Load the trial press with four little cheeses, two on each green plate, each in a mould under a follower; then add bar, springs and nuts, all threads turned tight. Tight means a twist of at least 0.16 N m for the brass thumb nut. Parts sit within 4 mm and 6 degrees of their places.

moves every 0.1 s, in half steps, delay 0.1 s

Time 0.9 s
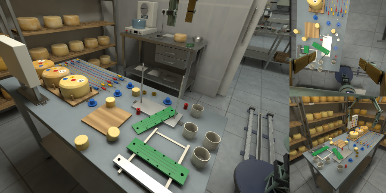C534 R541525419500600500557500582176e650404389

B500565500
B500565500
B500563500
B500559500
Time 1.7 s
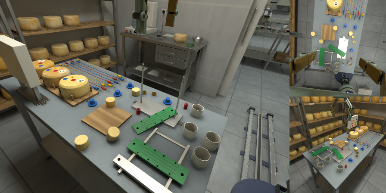C534 R515525381500600500557499582176e625404354

B500515500
hold
hold
hold
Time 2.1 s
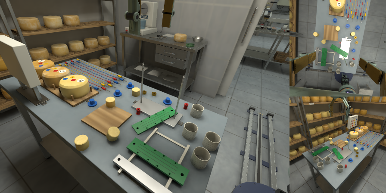C534 R512525377500600500557499582176e621404348

hold
hold
hold
R502510499500496500460
R504522499500490500460
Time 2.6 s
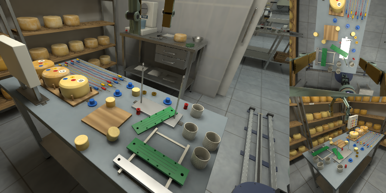C534 R512525377500600500557500582176e621404348

R506544498499482498460
R508560498499476498460
R508578498501468496460
R511588495501464496460
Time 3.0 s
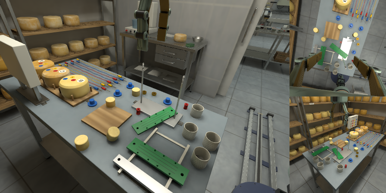C534 R514537377502600500541499591123e617407349

R511594495501462496460
R514594496501462498467
R514592496501460498500
R514592496501460498500
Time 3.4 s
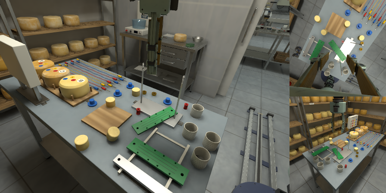C534 R516555376505600501517498598076e612411349

R512590497501462498500
R512592497501462498500
R512592497501462498500
R514592496501462498500
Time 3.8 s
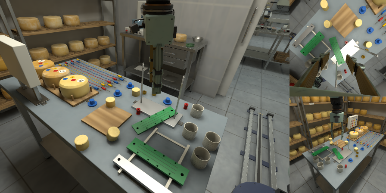C534 R519577375507600504485497599076e603419350

R513590494504462499500
R511592495504462499500
R511588495504464499500
R510584499504466499500
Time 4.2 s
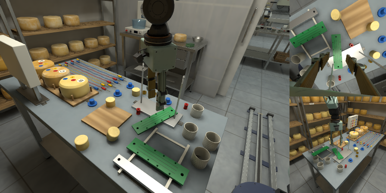C534 R522596374507599508458496591076e595426350

R510570497502474499500
R506552498502482499500
R504530501
R502516501
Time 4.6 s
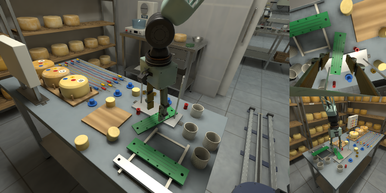C534 R523608374507599510446496584076e590431350

hold
R500500500
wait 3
R500504500500498500500
R501510502
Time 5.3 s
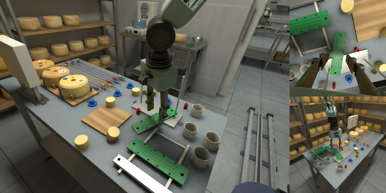C534 R523609374507599510446495584076e589432350

R503518503
R503524503498500501500
R503528503
R501528504
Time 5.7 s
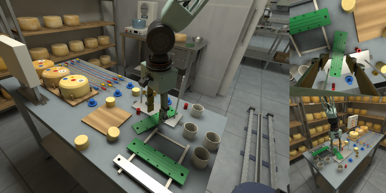C534 R524612375507599510445496584076e588434351

R501518502
R501510502
hold
hold
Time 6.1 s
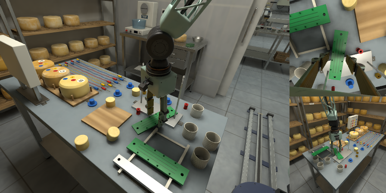C534 R524616375507599509445496584076e586437352

hold
R500500500500500500474
hold
hold
hold
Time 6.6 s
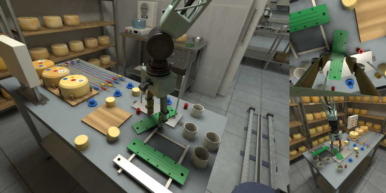C534 R524617375507599509445496584068e586437352

hold
hold
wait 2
R500494500
R499484502
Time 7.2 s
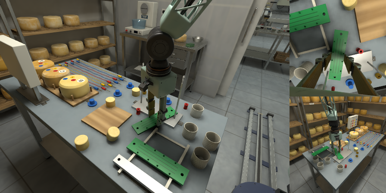C534 R524616375507599509445496584057e586437352

R496466509497502503500
R492448517493506506500
R494426524491510506500
R496412530489516507500
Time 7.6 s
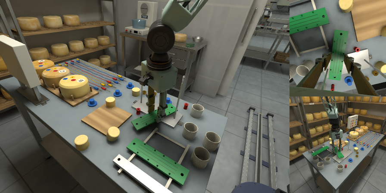C534 R523608378504600507448497585057e592430355

R502402539491524506500
R507398542493528504500
R508396539496532501500
R509396535498534501500
